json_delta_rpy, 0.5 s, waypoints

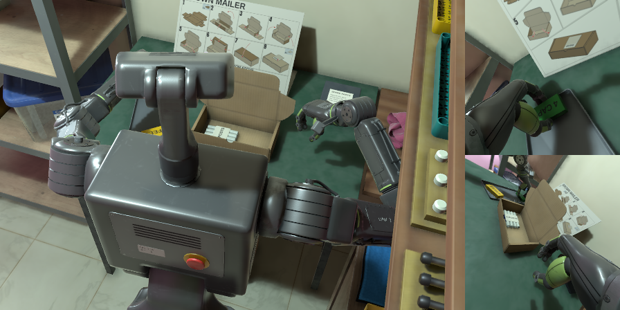R 491 -207 968, 10 12 -99, 70 69 16, 28, tips 15 25 124, 23 68 125, 7 68 126, -10 40 66, -22 39 59. L 665 304 862, -1 1 -100, -97 -24 1, 36, tips 15 -20 124, 23 -70 125, 6 -71 125, -9 -40 63, -21 -39 57. Base. Camera -447 -188 1889, 65 14 -75, 23 -97 2

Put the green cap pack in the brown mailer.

{"right": {"position": {"x": 0.1, "y": 0.2, "z": 0.0}, "thumb": {"thumb_x": -0.1, "thumb_y": -0.6, "thumb_z": 0.2}, "index": {"index_x": 0.0, "index_y": -0.1, "index_z": 0.0}, "middle": {"middle_x": 0.0, "middle_y": -0.1, "middle_z": 0.0}, "ring": {"ring_x": -0.1, "ring_y": -0.1, "ring_z": 0.0}, "little": {"little_x": 0.2, "little_y": 0.3, "little_z": -0.2}}, "left": {"position": {"x": 0.0, "y": 0.0, "z": 47.8}, "grip": 0.22, "thumb": {"thumb_x": 0.9, "thumb_y": -14.1, "thumb_z": -2.5}, "index": {"index_x": -1.0, "index_y": 8.0, "index_z": -2.0}, "middle": {"middle_x": -0.1, "middle_y": 7.0, "middle_z": -2.0}, "ring": {"ring_x": 0.0, "ring_y": -0.1, "ring_z": -4.8}, "little": {"little_x": 0.1, "little_y": -1.0, "little_z": -3.6}}, "base": {"forward": -0.1, "left": 0.1, "turn_left": 0.0}}
